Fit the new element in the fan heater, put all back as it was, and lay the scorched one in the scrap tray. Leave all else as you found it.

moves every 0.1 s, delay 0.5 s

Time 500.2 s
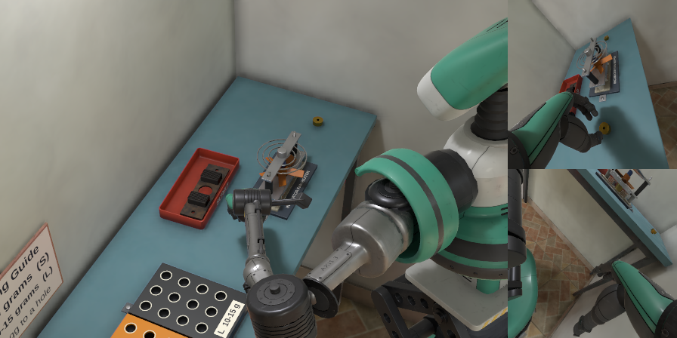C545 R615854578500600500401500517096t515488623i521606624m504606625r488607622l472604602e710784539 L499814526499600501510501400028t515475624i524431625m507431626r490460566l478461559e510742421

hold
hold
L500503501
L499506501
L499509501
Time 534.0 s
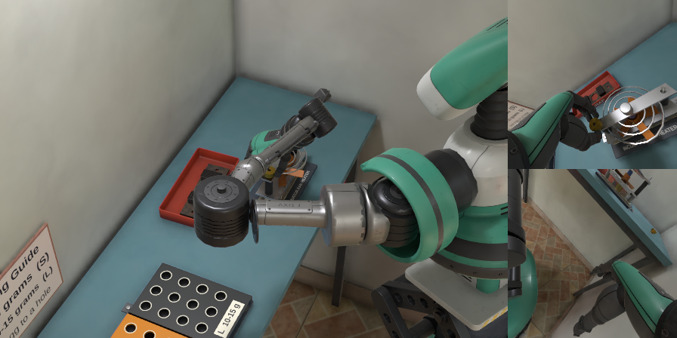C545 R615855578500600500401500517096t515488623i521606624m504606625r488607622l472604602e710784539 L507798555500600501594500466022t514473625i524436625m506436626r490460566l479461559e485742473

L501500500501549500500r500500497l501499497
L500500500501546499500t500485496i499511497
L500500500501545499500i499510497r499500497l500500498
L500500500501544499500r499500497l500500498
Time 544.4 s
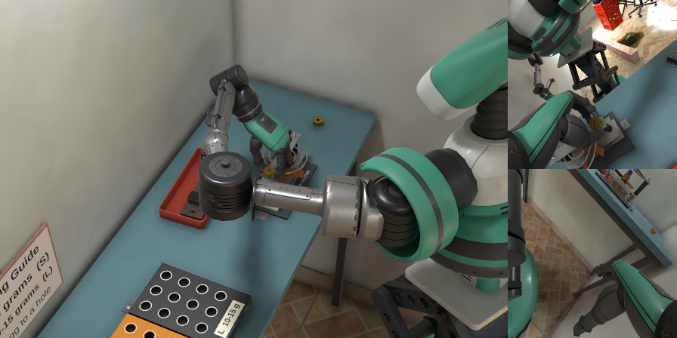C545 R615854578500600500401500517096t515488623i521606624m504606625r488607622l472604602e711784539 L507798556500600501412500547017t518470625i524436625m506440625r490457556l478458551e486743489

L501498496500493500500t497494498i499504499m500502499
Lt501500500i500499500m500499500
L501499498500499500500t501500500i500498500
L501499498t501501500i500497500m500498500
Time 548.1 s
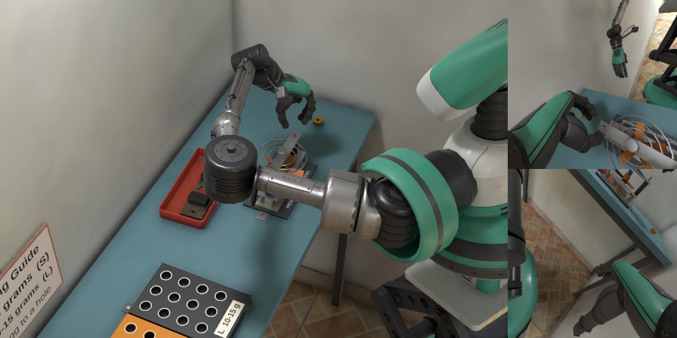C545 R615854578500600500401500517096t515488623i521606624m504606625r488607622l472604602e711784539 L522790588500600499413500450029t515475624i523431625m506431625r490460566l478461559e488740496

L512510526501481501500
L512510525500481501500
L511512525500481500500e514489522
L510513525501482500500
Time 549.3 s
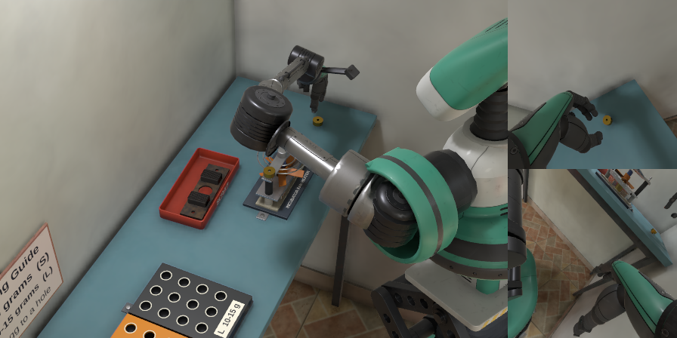C545 R615854578500600500401500517096t515488623i521606624m504606625r488607622l472604602e711784539 L537804621500600500480500402029t515475624i523431625m506431625r490460566l478461559e502731520

L500506500e499508501
Le499503500
hold
hold
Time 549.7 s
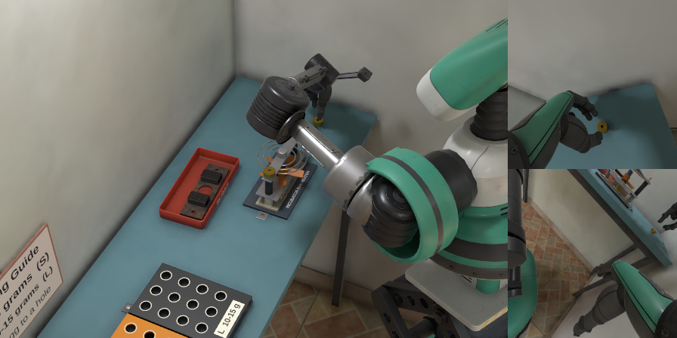C545 R615855578500600500401500517096t515488623i521606624m504606625r488607622l472604602e711784539 L539815626500600499506499400029t515475624i523431625m506431625r490460566l478461559e509732529

hold
L499503500
L498507500e498510500
L498509500e498513501
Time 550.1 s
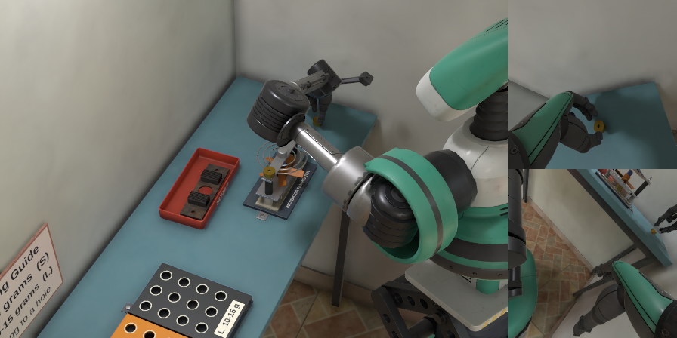C545 R615855578500600500401500517096t515488623i521606624m504606625r488607622l472604602e711784539 L539817626500600500509500400029t515475624i523431625m506431625r490460566l478461559e510735530

L499509500t500498500i500502500m500503500e498513500
L500509500500500501500t500492500i500508500m500505500e499512500
L500507500t500490500i500510500m500505500e499510500
L500504500t500496500i500505500m500505500e499506500
Li500501499m500501499
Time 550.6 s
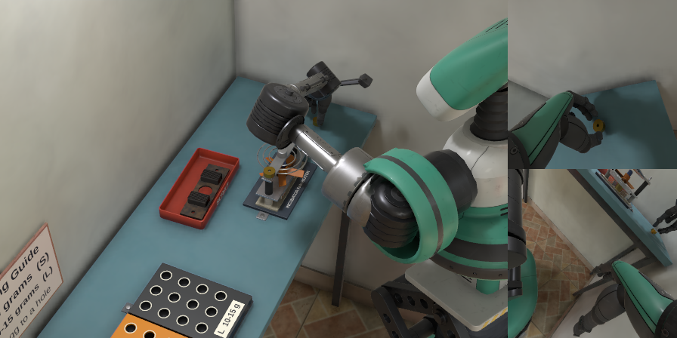C545 R615854578500600500401500517096t515488623i521606624m504606625r488607622l472604602e711784539 L539819626500600500509500400029t515475624i523431625m506431625r490460566l478461559e510737530

Lt501491497i499504498m500504498r500500499l501500499
Lt502484495i499507498m500507497r500500497l501500497
Lt502482494i499508497m500508497
Li498509498r500500497
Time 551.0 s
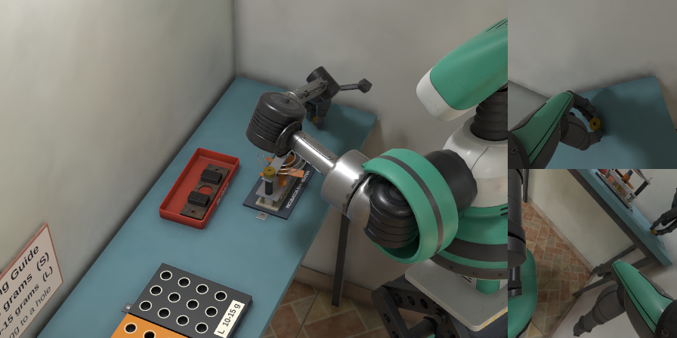C545 R615855578500600500401500517096t515488623i521606624m504606625r488607622l472604602e711784539 L539823626499600500509500400020t515471625i524437626m506435626r490460566l478461559e509742530

Lt501484495m499509497r500500497l501499498
Ll501499498
L500499499500499500500i499509497r500500497l500499498
L498496496500497500500
L496490492500494500500r500499497l500500498
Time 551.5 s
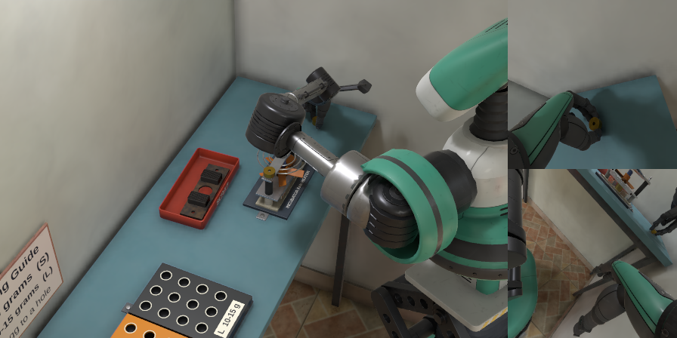C545 R615854578500600500401500517096t515488623i521606624m504606625r488607622l472604602e711784539 L539823626499600500509500400018t515470624i524437625m507436625r490460564l479461557e509742530

L494482486500489500500
L491477480500485500500r500499498l500499498
L490474477500483500500
L490474475500482500500r500499498l500499499
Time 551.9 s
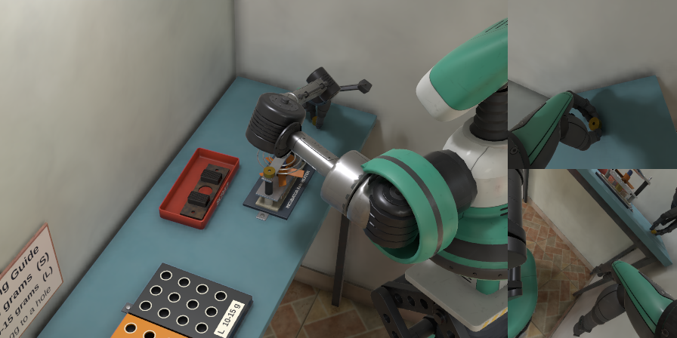C545 R615855578500600500401500517096t515488623i521606624m504606625r488607622l472604602e711784539 L539823626499600500509500400018t515470624i523437626m506436625r490460560l479460554e509742530

L490474475500482500500e492480485
L489475475499482500500e494480486
L489475475499482500500e494481485
L489476474499482500500
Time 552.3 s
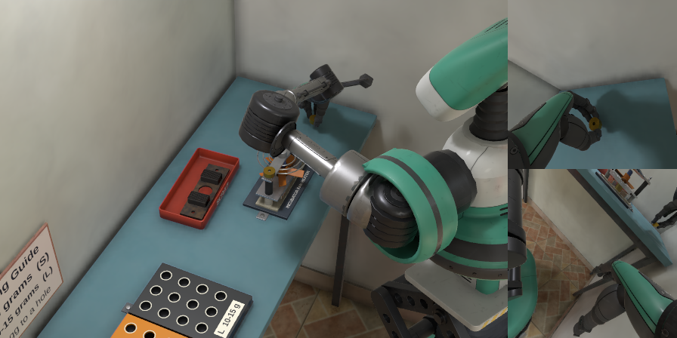C545 R615854578500600500401500517096t515488623i521606624m504606625r488607622l472604602e711784539 L536816620499600500524501403018t515470624i524437625m506436625r490459558l479459552e505737525

L489477474499482500500
L489476474499482500500
L488477473499482500500
L488480473499482500500
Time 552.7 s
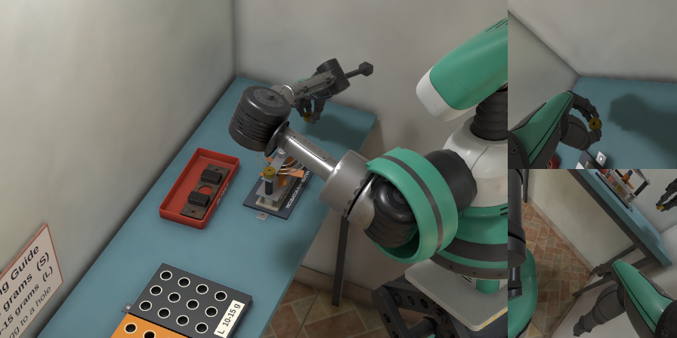C545 R615854578500600500401500517096t515488623i521606624m504606625r488607622l472604602e711784539 L531805610499600501550501413018t515470624i524437625m506436625r490458556l478458551e501729519

L490489476499485500500
L492498482499488500500e499495494
L496505490499493500500
L499508497500497500500t501486496i498507498m500507498r499499500l500500499
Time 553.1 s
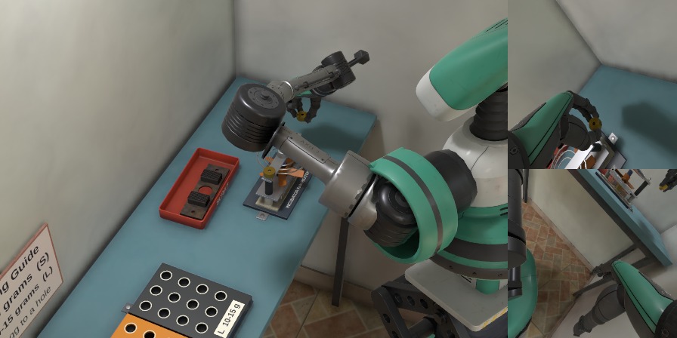C545 R615854578500600500401500517096t515488623i521606624m504606625r488607622l472604602e711784539 L526795598499600501571501430018t515470624i524437625m506436625r490458556l478458551e498723512

L500507500t500489497i499506498m500506498
L500502500499499500500
Li499506498
hold
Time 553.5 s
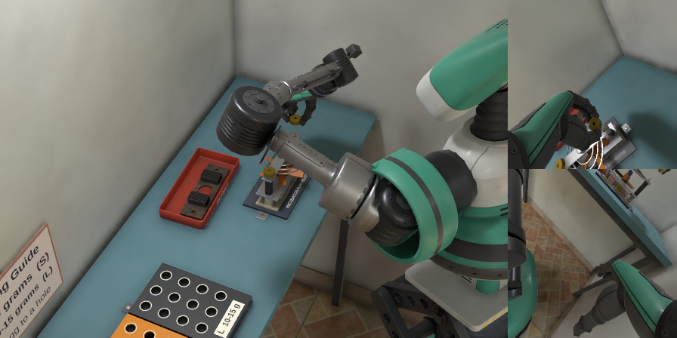C545 R615854578500600500401500517096t515488623i521606624m504606625r488607622l472604602e711784539 L522790588499600500585501448018t515470624i524437625m506436625r490458556l478458551e497720507

hold
hold
hold
L501504500
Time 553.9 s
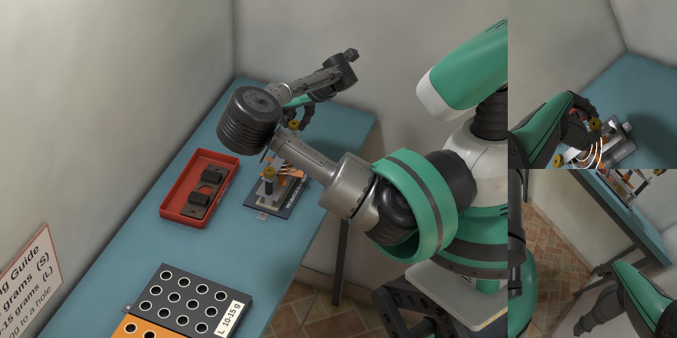C545 R615855578500600500401500517096t515488623i521606624m504606625r488607622l472604602e711784539 L522792588499600500587501450018t515470624i524437625m506436625r490457556l478458551e497721507

L502507501
L501508501
L500506501
L500503500
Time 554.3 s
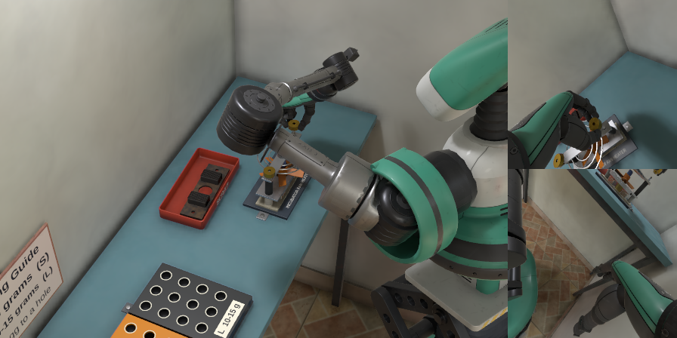C545 R615854578500600500401500517096t515488623i521606624m504606625r488607622l472604602e711784539 L522792588499600500587500451018t514470624i524437625m506436625r490457556l478458551e497721507

hold
hold
L500500500
hold
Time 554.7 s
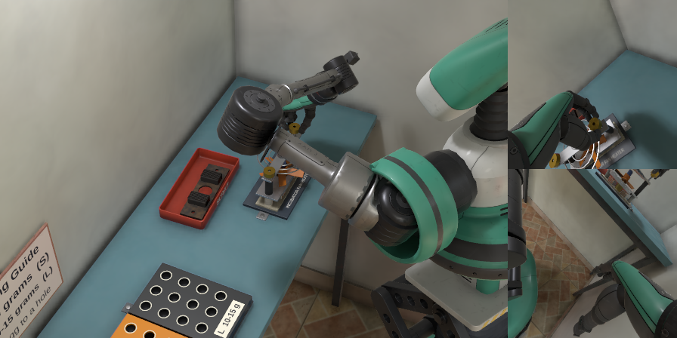C545 R615855578500600500401500517096t515488623i521606624m504606625r488607622l472604602e711784539 L522795588499600499587500451018t514470624i524437625m506436625r490457556l478458551e497722508

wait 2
L500500500501511500500
L500501500501524500500t502488497e490499479
L500501499500537499500
L500501499500546500500t502487496i499507498m500507497
L499502499500549500500t502485496i499508498m500508497e487509465
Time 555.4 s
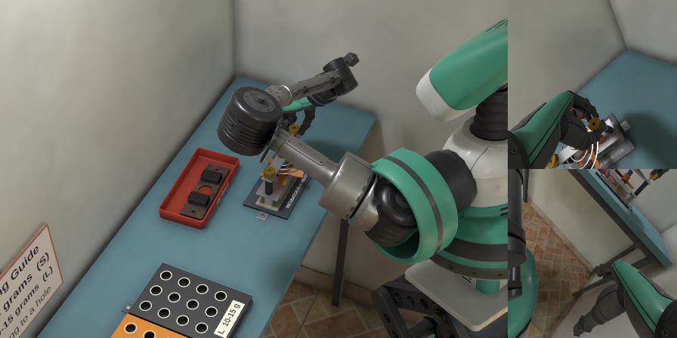C545 R615854578500600500401500517096t515488623i521606624m504606625r488607622l472604602e711784539 L522796588499600500587500451018t514470624i524437625m506436625r490457556l478458551e497723509

L499501500500548500500t502483495
L500500500500544499500
L500500500500540499500i498509497m500508497
L500500500501537499500t500483495
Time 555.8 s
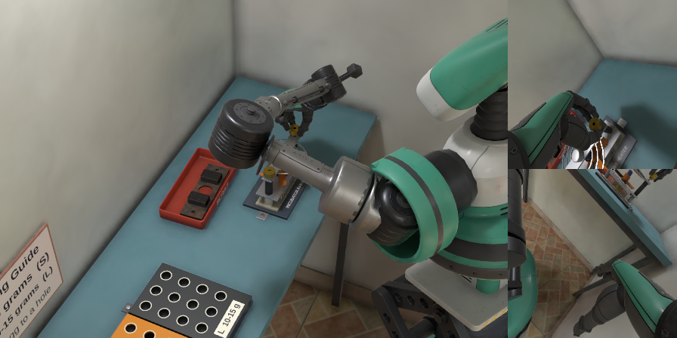C545 R615854578500600500401500517096t515488623i521606624m504606625r488607622l472604602e711784539 L522796588500600500559500419018t515470624i524437625m506436625r490457556l478458551e493723501

L500500500501537500500
L501500500500537500500e496531505
L500501500500539500500
L500501500500545500500
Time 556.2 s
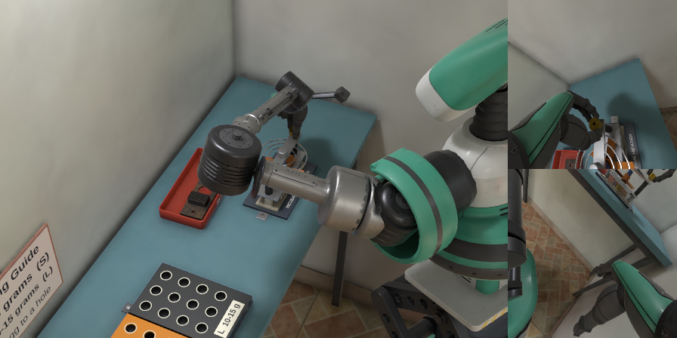C545 R615854578500600500401500517096t515488623i521606624m504606625r488607622l472604602e711784539 L522797588499600499502499400018t516470624i524437625m506436625r490457556l478458551e488727489

L500500500500550500500
L500500500500552500500
L500500500500553500500e517506544
L501500500499553500500
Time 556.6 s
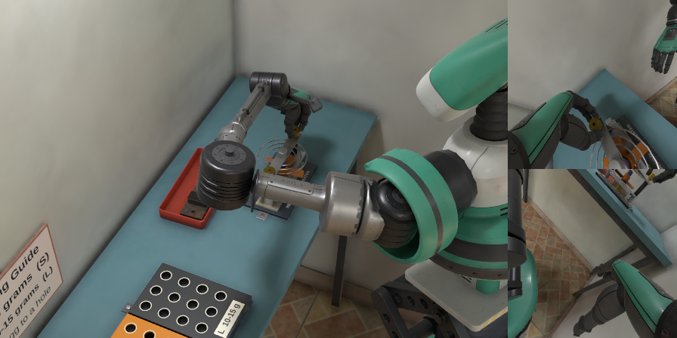C545 R615854578500600500401500517096t515488623i521606624m504606625r488607622l472604602e711784539 L522797588499600500443500418018t515470624i523438625m506437625r490457556l478458551e487736488

L501500500499549501500t500489497i499505499m500505498
L501500500500539501500t500497500i500501500m500501500e522498534
L501500500500524501500t500501500i500499500m500499500
L500500500499501501500t500501500i500498500m500498500
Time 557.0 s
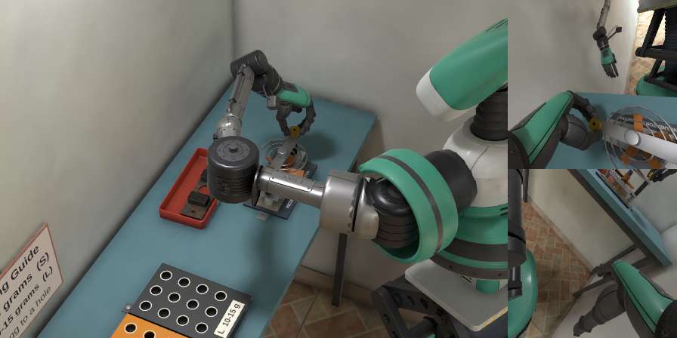C545 R615854578500600500401500517096t515488623i521606624m504606625r488607622l472604602e711784539 L522797588500600501403500477018t515470624i523438625m506437625r490457556l478458551e489745501

L500501500499479501500t499501500i500498500m500497500
L499501500500461502500t499501499i500497500m500497500e478498466
L499500499500450501500
L500499499500445500500e477494451
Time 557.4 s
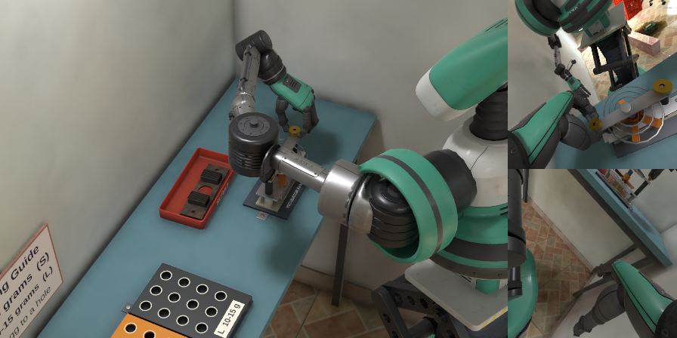C545 R615854578500600500401500517096t515488623i521606624m504606625r488607622l472604602e711784539 L522797588501600501408500540020t516472625i524437626m507437625r490457556l478458551e498745518

L500499499501445500500r500501502l500501501
L500499499501446500500
L500500499501449500500r500501504e493479467
L501499500501455500500r500501504l501501505
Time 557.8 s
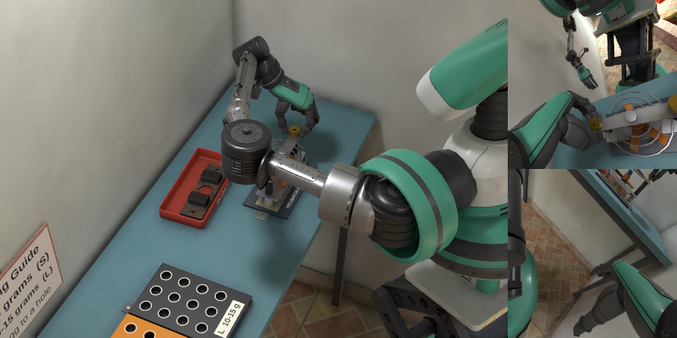C545 R615855578500600500401500517096t515488623i521606624m504606625r488607622l472604602e711784539 L522798588499600500400499503025t516474625i524434625m507434625r490457556l478458551e495745513

L501499500501460500500l501501504
L500500500500462500500r501502504
L500500500500462500500i500499500r500502503l501502503
L501500500500461500500r500501503l501501503e500506505
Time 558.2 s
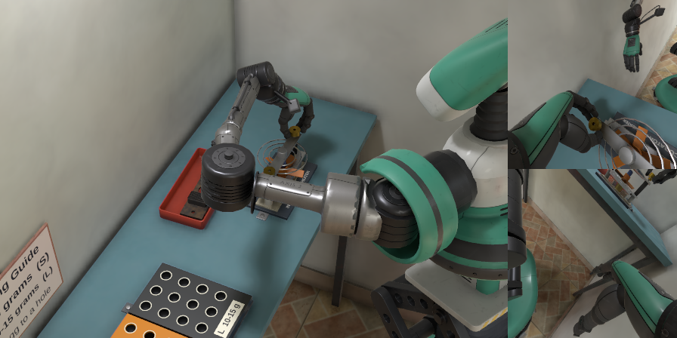C545 R615854578500600500401500517096t515488623i521606624m504606625r488607622l472604602e711784539 L522797588499600500429499430026t515474624i524433625m507433625r490458558l478459551e487742493

L501500500500458500500r500500502e500515512
L499500500500451500500
L499499501500447500500r500499501l500500501
L500499501500445501500e515496545
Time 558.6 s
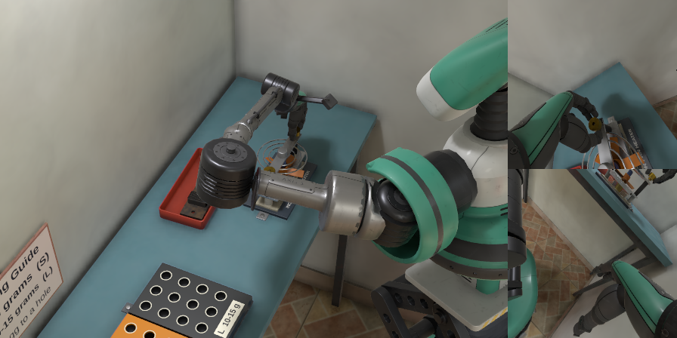C545 R615855578500600500401500517096t515488623i521606624m504606625r488607622l472604602e711784539 L522797588499600500481500402026t515474624i524433625m507433625r490460562l478460555e487733487

L501500500500450501500t500496500i500505500m500505500l500500501
L500499500500461501500t500491500r500500501
L500500499499479501500t500496500i500505500m500505500
L500500499499503500500t500502500i500506500m500499500
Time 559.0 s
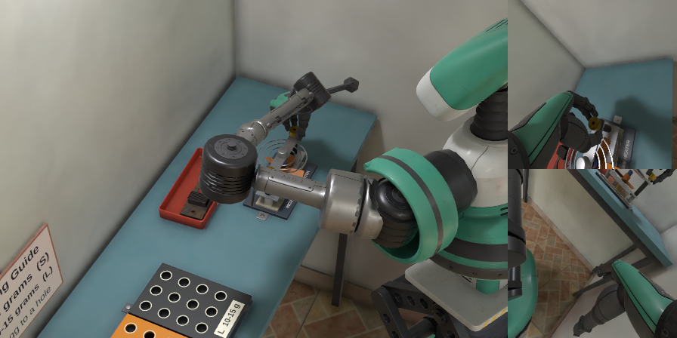C545 R615854578500600500401500517096t515488623i521606624m504606625r488607622l472604602e711784539 L522797588500600500547500412026t515474624i524432625m507433625r490460565l479461558e488736492

L500500499499526500500t500495498i500503499m499504498r500500499e491497480
L500501499499543500500t501488497i499505498m499507497r500500497l500499498
L500500499499552500500t501481495i498508497m499509497l501500497e484501457
L500500499500555500500r500500497l501499497
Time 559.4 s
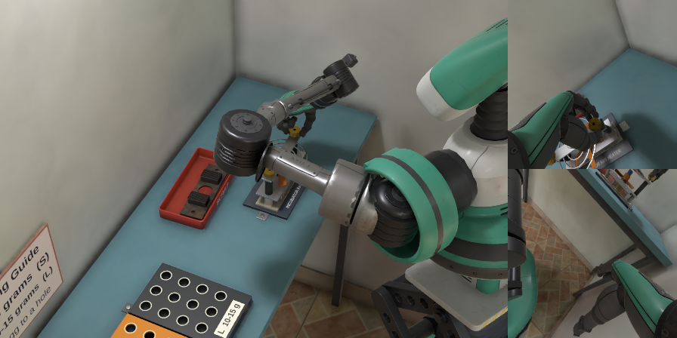C545 R615855578500600500401500517096t515488623i521606624m504606625r488607622l472604602e711784539 L522797588500600501589501454021t515472624i524436626m507435626r490460566l479461559e493735508

L500500499500553499500i499509497r500500497l501499497e491503465
L500500499500548499500t500484495r500500497e496499478
L500500500501544499500i499510497r500500497l500500498
L500500500501542499500r500500497l500500498
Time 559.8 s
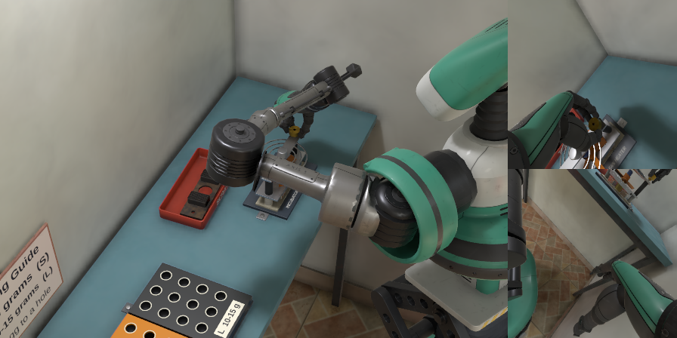C545 R615855578500600500401500517096t515488623i521606624m504606625r488607622l472604602e711784539 L522797588500600500564500423019t516471624i524437625m506437625r490460565l478461558e490735502

L500499500501541499500
L500499501500541500500r500499497l500499498e500522510
L500500501500547500500
L500500500500552500500
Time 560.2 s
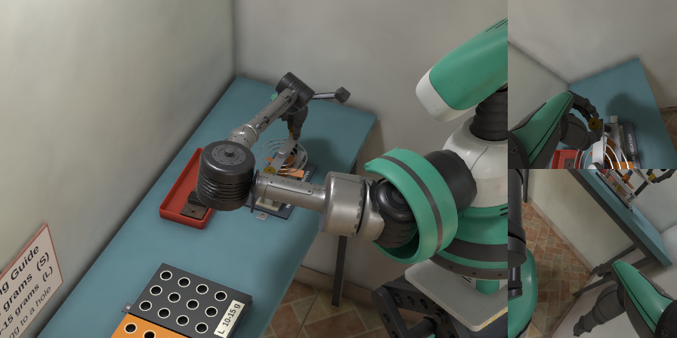C545 R615854578500600500401500517096t515488623i521606624m504606625r488607622l472604602e711784539 L522797588499600499494499400018t516470624i524437625m505437625r490460561l479460555e487735488

L500500500500555499500i498508497r499499499l500499499
L500500501500555500500
L500499501500555500500e522502548
L501499500500553500500t499488497i499506498m500505498e525494547
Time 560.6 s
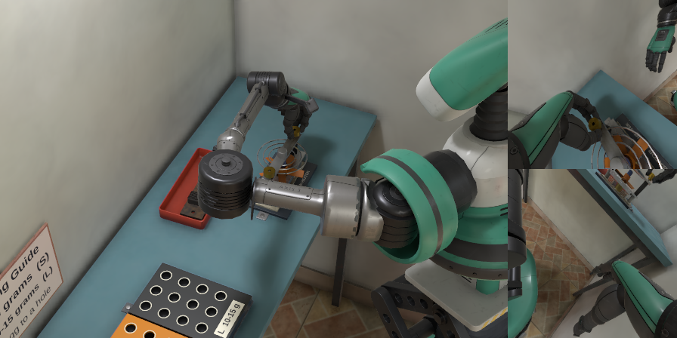C545 R615855578500600500401500517096t515488623i521606624m504606625r488607622l472604602e711784539 L522798588499600500437499422018t516471624i524437625m505437625r490459558l479460553e486741489

L501499500499543501500t500497499i500502499m500501499
L501499500499527501500t500501500i500499500m500499500
L501499500499503501500t500501500i500499500m500498500
L500499500500481501500t499501500i500498500m500497500e490498486
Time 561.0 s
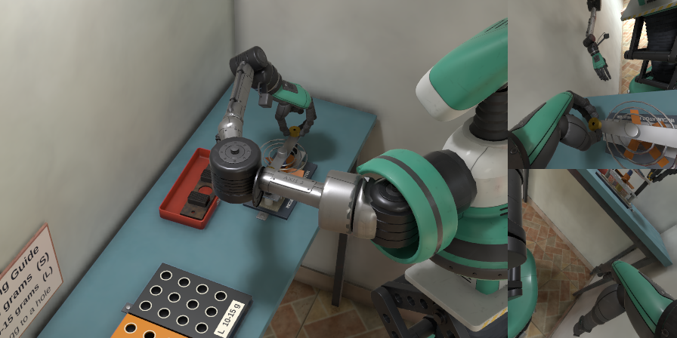C545 R615854578500600500401500517096t515488623i521606624m504606625r488607622l472604602e711784539 L522798588500600501400500492018t516471624i523437625m505437625r490458557l478458551e491748504

L499500499500462501500i500498500m500497500
L499500499500450501500e475498457
L500500499500446500500
L500499499500446500500i500499500m500499500r501502503l501502503e482492453
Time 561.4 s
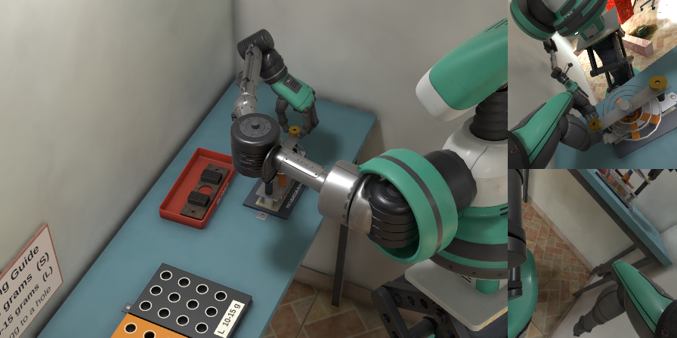C545 R615855578500600500401500517096t515488623i521606624m504606625r488607622l472604602e711784539 L522798588501600501409501542021t517473625i524436625m505437625r490458557l478458551e500747520

L500499499500447500500i500499500r500501506l500501503
L500499500501449500500l500501503
L501501500501454500500t499500500m501500500r500500504l500500503e495484475
L501500500501458500500m501500500l500500503
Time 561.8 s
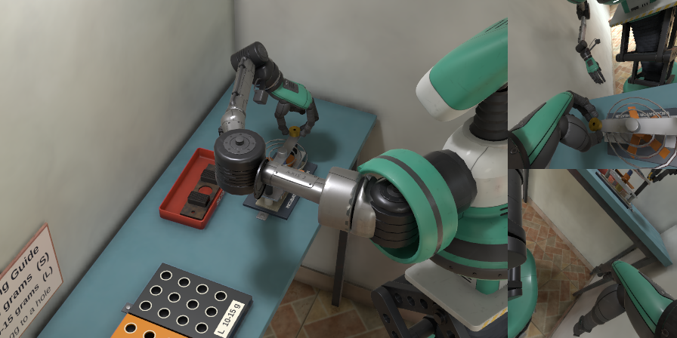C545 R615855578500600500401500517096t515488623i521606624m504606625r488607622l472604602e711784539 L522798588499600500401499484025t516474624i524434625m505434625r490458557l478458551e493747508

L500500500501459500500r500500502
L501500500500460500500r500500502l500500502e500497499
L501499500500460500500r500500502e500510505
L500500500500456500500r500500502
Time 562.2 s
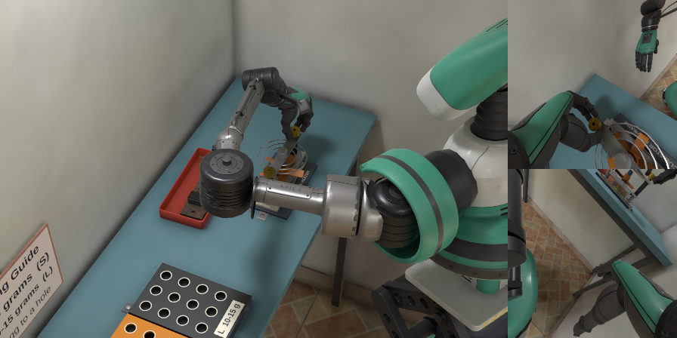C545 R615855578500600500401500517096t515488623i521606624m504606625r488607622l472604602e711784539 L522798588499600500440499420025t516474624i524433625m506433625r490460562l478460555e487743491

L499500500500450500500l501500501
L500500500500446501500
L500499501499445501500
L500499501499451501500t500494500i500504500m500505500l500501501e516499543
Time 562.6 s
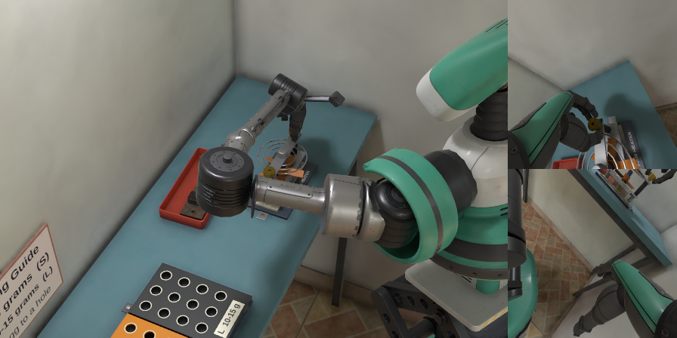C545 R615855578500600500401500517096t515488623i521606624m504606625r488607622l472604602e711784539 L523798588500600500496500400026t515474624i524433625m506433625r490460565l478460558e486738486

L500500500499462501500
L500500499499476501500i500504500m500505500
L501500499499489500500t501496499i500501500m500501500
Lt502490497i499503499m500504498r500500498l501500498
